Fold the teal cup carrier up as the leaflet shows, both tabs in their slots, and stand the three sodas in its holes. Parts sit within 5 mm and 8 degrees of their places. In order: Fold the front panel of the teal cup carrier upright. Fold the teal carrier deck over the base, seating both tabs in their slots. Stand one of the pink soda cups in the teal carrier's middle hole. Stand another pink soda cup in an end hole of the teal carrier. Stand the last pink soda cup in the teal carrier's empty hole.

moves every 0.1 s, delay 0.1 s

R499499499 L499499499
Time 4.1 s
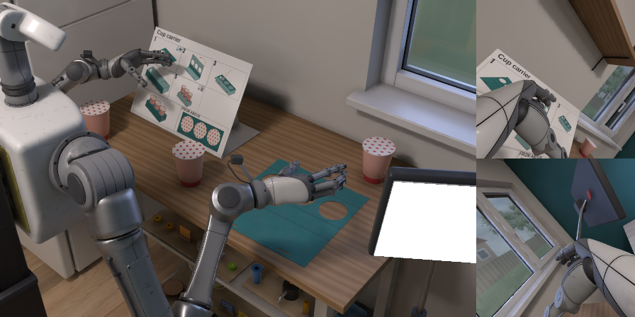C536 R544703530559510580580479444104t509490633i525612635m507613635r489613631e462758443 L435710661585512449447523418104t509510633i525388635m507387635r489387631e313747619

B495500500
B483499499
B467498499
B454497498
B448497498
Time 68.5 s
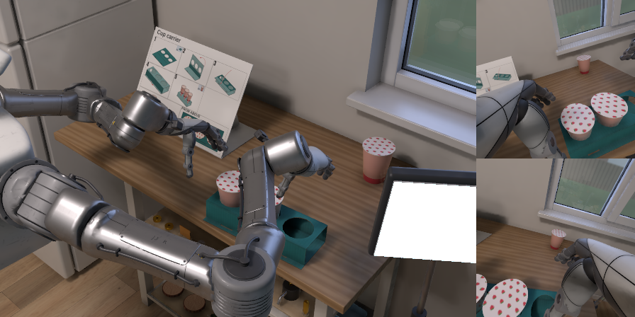C536 R534717535482594530579495562104t508488632i525610636m507615634r489616630e499678417 L475722563532593484443505418104t508513632i525385634m507385634r489385630e392710612

L458489502e485471526
L469492502e489474519
L483496501e494485510
Le498493504
hold
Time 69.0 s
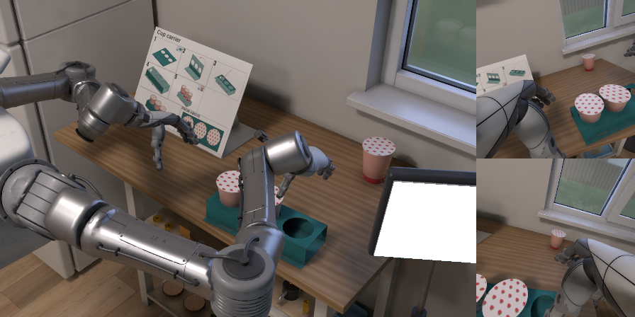C536 R534717535482594530579495562104t508488632i525610636m507615634r489616630e499678417 L460718564531594484443505418104t508513632i525386634m507385634r489385630e385699623

hold
hold
B507505500
L498499500 B518513500
B530522500
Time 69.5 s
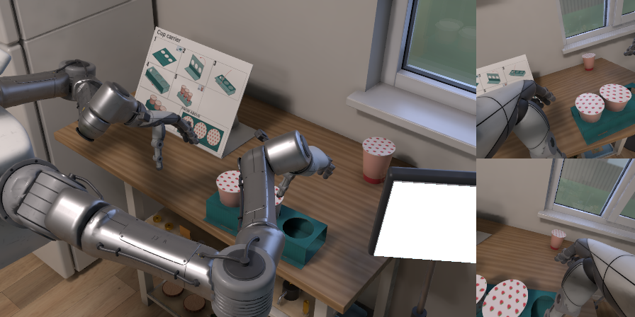C536 R534717536483594530579495561104t508488632i525610636m507615634r489616630e500678419 L460718565531594485442505418104t508513632i525386634m507385634r489385630e385699624

B539528500
B546533500
B547534501
B545533501
B539529500
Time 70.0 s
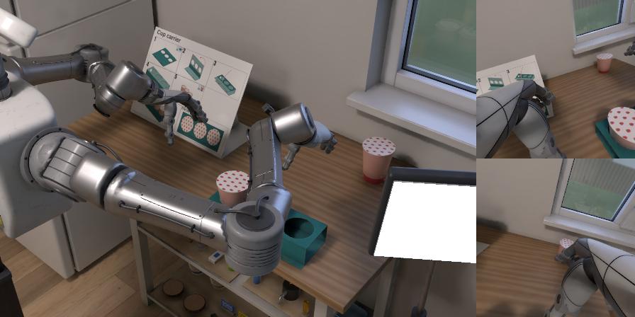C536 R539718565482594530579495562104t508488632i525610636m507615634r489616630e504678444 L465719594530594484443504418104t508513632i525386634m507385634r489385630e389699649

B530522500
B518513501
hold
hold
hold
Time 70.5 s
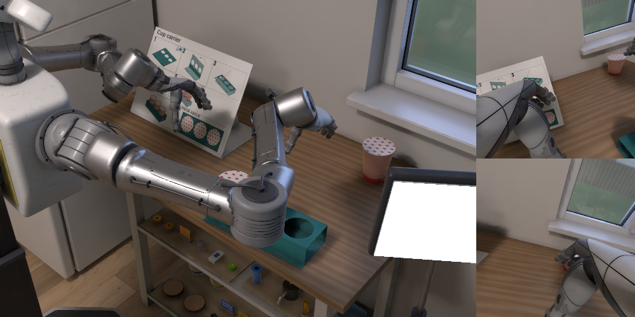C536 R541717578482594530578495562104t508488632i525610636m507615634r489616630e506677460 L466718607531594484443505418104t508513632i525386634m507385634r489385630e392699665

hold
hold
hold
hold
hold
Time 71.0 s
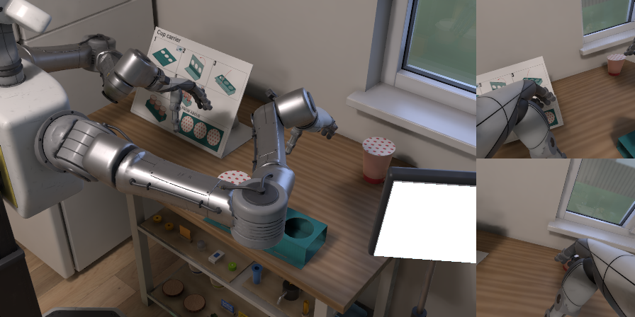C536 R541717578482594530579495562104t508488632i525610636m507615634r489616630e507678460 L467719607530594484443505418104t508513632i525386634m507385634r489385630e391699665

hold
hold
R506501504501504500500
R514502507501508500500t500496498i500508496m500504498r500503498
R522505511502513501500t499493495i500515493m500507496r500507496
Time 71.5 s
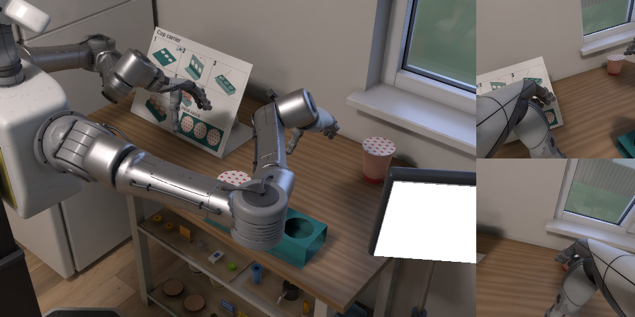C536 R543718579483593531581495559104t508488632i525610635m507615634r489616630e507679461 L466718607531594484443505418104t508513632i525386634m507385634r489385630e392699665

R529506514502516501500t499490494i500515492m500510493r500509494
R533507516502518501500t499488495i500513492m500510493r500508494
R534507516501519501500t498488495i500512490m500511492r500508494
R534507517501519501500t499491494i500512490m500509493r500509493
R534507517500519501500i500507493r500508494
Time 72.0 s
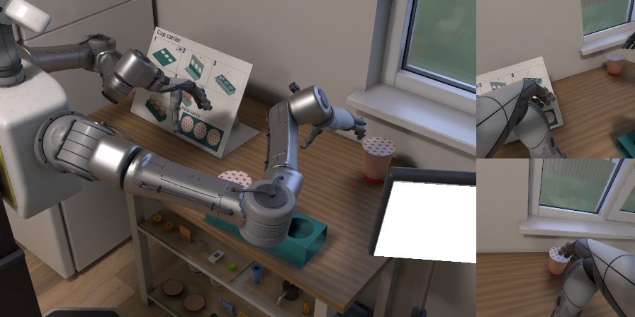C536 R560722587490592538595497532104t506471624i525629625m507631624r489628621e511689473 L467718607530594484443505418104t508513632i525386634m507385634r489385630e392699665

R535507518500519500500i500503497
R536506518499519500500t500500498e506511545
R537507519499519499500e505507548
R537507519498519498500
R537507519497519498500
